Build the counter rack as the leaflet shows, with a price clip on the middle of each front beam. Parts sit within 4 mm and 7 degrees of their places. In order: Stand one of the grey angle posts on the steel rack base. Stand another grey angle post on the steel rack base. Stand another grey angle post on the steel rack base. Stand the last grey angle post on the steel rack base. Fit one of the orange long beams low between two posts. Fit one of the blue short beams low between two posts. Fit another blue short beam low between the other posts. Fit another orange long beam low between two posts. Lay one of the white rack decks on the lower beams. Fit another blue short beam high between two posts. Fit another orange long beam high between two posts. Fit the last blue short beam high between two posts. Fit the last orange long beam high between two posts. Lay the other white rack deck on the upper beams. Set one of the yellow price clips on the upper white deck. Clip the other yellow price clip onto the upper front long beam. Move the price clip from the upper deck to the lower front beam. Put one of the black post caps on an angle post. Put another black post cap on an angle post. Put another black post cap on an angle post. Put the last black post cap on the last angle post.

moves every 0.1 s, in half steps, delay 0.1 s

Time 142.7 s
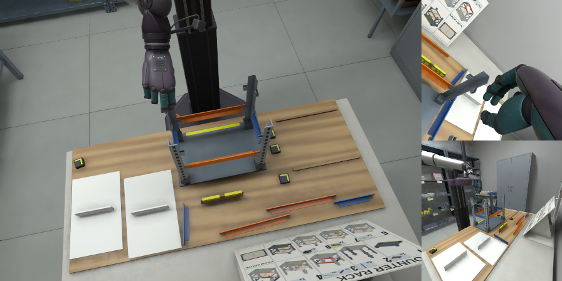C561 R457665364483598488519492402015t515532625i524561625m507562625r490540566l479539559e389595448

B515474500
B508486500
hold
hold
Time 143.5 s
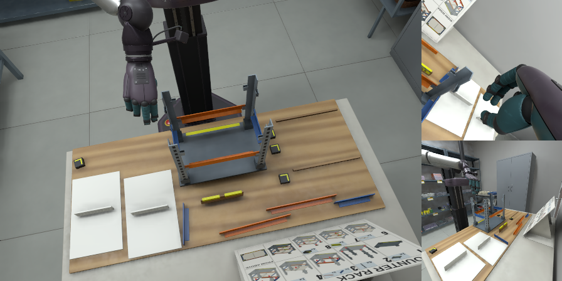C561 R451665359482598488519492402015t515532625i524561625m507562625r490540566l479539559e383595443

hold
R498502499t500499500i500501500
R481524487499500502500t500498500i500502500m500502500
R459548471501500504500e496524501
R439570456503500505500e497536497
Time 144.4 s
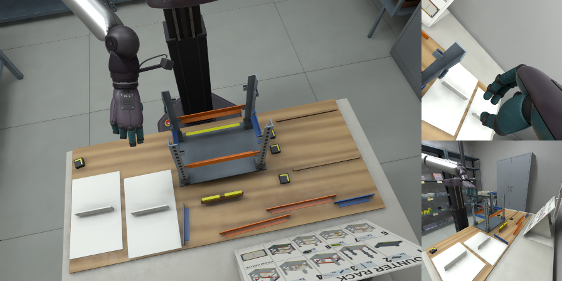C561 R438679349479597490520494402018t515530625i524563625m507564625r490540566l479539559e382602442

R425588445500500506500
R425586447500500506500e511548474
R425586447502500507500e511546472
R425586447502500507500e515548467
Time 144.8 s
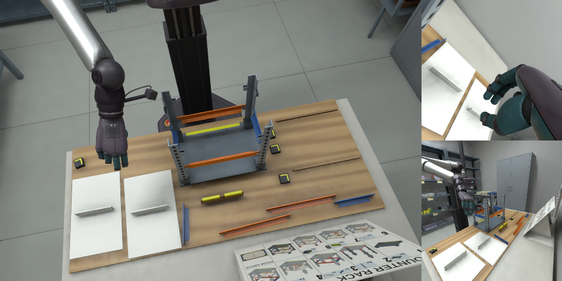C561 R424695340475596491520496402018t515530625i524563625m507564625r490540566l479539559e383609438

R423588447502502507500e519548462
R424584445500502506500
R425586447500500506500
R425586447500500506500e533542446
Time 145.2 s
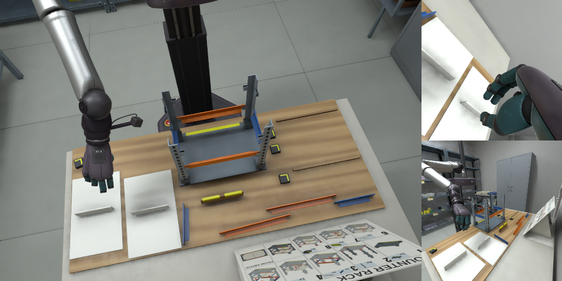C561 R411710330472596493519498402018t515530625i524563625m507564625r490540566l479539559e387617431

R427586448500500506500e542534432
R434578452500500506500e548522425
R444562460500500506500e550508426
R464536475e536504449
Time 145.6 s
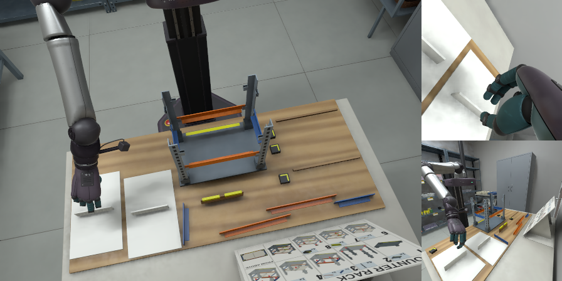C561 R396727319468594494519500402018t515530625i524563625m507564625r490540566l479539559e396622416

Re519502475
hold
R501498503
hold
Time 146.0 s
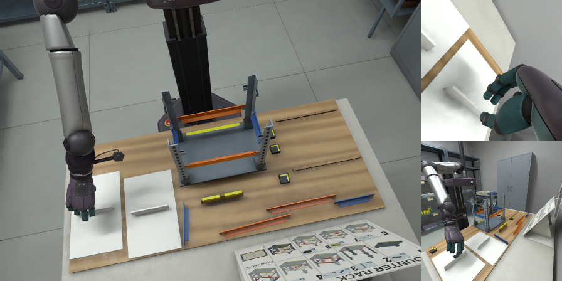C561 R393730317467594494519500402018t515530625i524563625m507564625r490540566l479539559e398622413

hold
hold
hold
R503498503
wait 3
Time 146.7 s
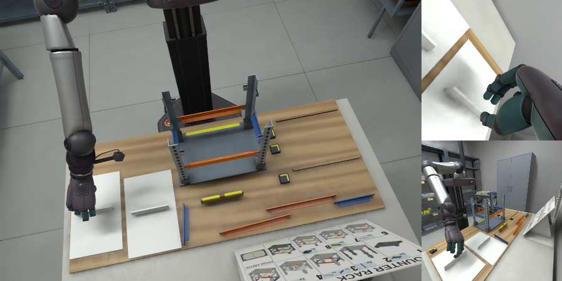C561 R393730317467594494519500402018t515530625i524563625m507564625r490540566l479539559e398623413

R501518503
R501538503
R501552503
R501546503
R501530503
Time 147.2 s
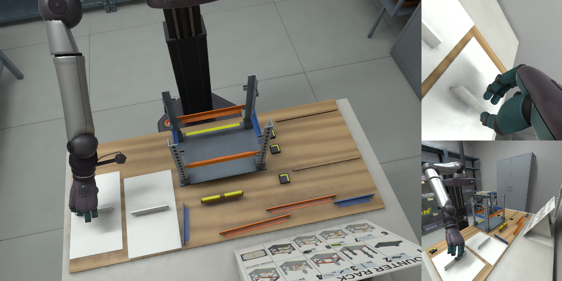C561 R393736317467594494519500402018t515530625i524563625m507564625r490540566l479539559e400626412

hold
hold
R501498503
hold
Rt500506500i500495500m500495500
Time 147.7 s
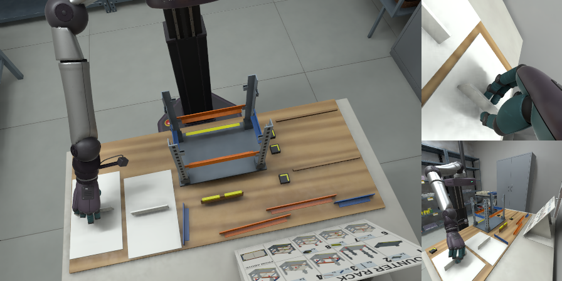C561 R393740317467594494519500402018t515530625i524563625m507564625r490540566l479539559e401630412

hold
Rt500506500i500495500m500494500
Rt500506500i500495500m500494500
Rt500505500i500495500m500494500
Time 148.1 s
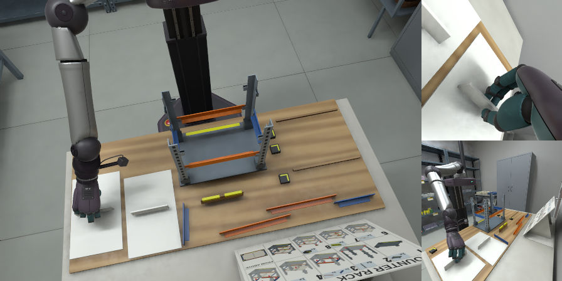C561 R393740317467594494519500402007t515536625i524558625m507558626r490540566l479539559e401630412

Rt500505500i500494500m500494500
R501494503t500503499i499498499m500498499
R501478503t501509497i499496498m499496497r500500498l500501499
R501458503t502515494i498495497m499494496r500500497l501500497e484472511
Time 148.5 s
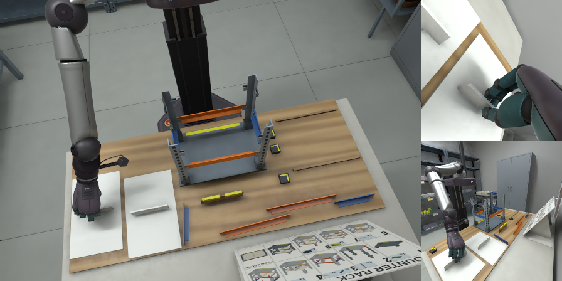C561 R393740317467594494519500402002t515538625i524555626m507555626r490540566l479539559e401630412

R499442502t502516494i499494497m499493496l501501497
R501444503i498492497m499492496r500500497
R501460503t501514495r500500497l501501498
Rl500500498
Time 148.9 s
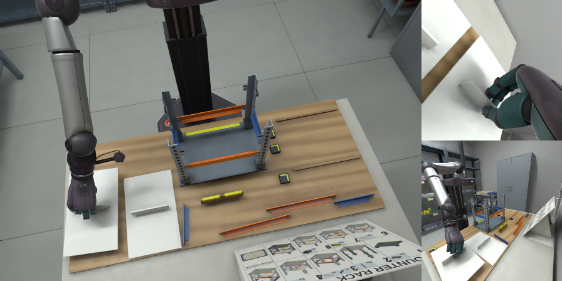C561 R393731317467594493519500402000t515540624i524556625m506555626r490540562l479540556e398624414

Rr500500497l500500498
hold
Rr500501497l500501498
R503496503
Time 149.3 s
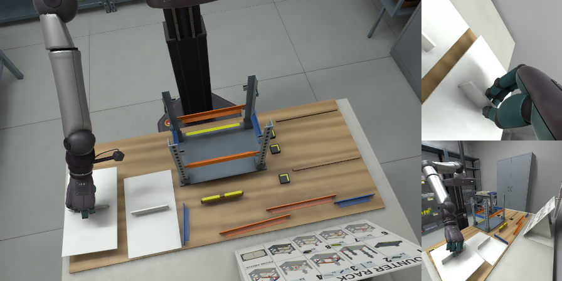C561 R393730317467594494519500402000t515540624i523555625m506555625r490540559l479540554e398622414

R507488504500502500500
R514474509500506500500r500501498l500501498
R521454513499510502500
R530436516499512502500e473484531
